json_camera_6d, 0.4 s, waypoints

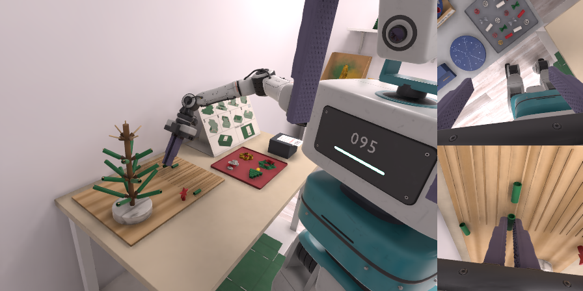R -207 67 1048, -37 93 2, 79 33 -52, 11. L 114 -7 215, -8 90 43, -42 -42 80, 128. Base. Camera 581, 8 -90 -43
{"right": {"position": [-0.207, 0.067, 1.048], "rotation": [0.483, 0.180, 0.857, 0.792, 0.327, -0.515], "gripper": 0.011}, "left": {"position": [0.114, -0.007, 0.215], "rotation": [-0.906, 0.119, -0.407, -0.417, -0.424, 0.804], "gripper": 0.128}, "base": [0.000, 0.000, 0.000]}

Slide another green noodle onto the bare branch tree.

{"right": {"position": [-0.237, 0.010, 0.951], "rotation": [0.153, -0.108, 0.982, 0.944, 0.308, -0.114], "gripper": 0.000}, "left": {"position": [0.114, -0.006, 0.215], "rotation": [-0.906, 0.119, -0.407, -0.417, -0.425, 0.804], "gripper": 0.128}, "base": [0.000, 0.000, 0.000]}
